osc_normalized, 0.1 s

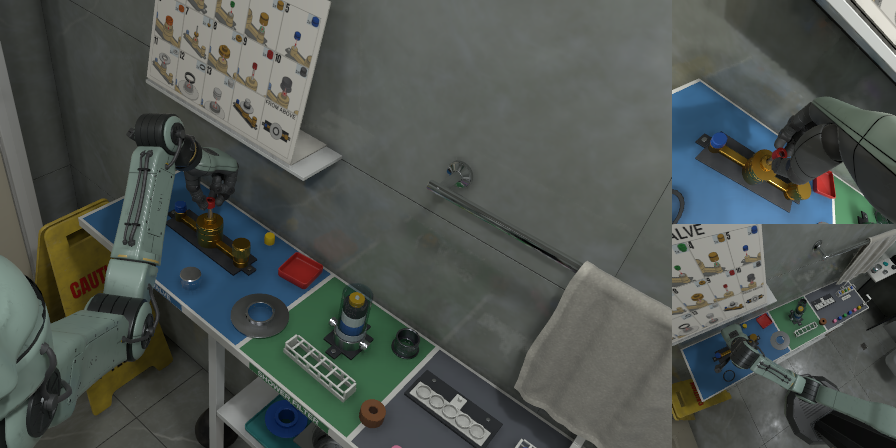R 667 407 125, 3 0 -100, 100 6 3, 13, tips 20 40 148, 30 74 150, 8 72 150, -13 51 67. Camera 7 -450 988, 61 47 -64, 68 -72 12

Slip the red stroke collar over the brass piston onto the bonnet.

[0.000, 0.001, -0.061, 0.000, 0.000, 0.000, 1.00, 0.000, 0.000, 0.000, 0.000, 0.000, 0.000, 0.000, 0.000, 0.000, 0.000, 0.000, 0.000]
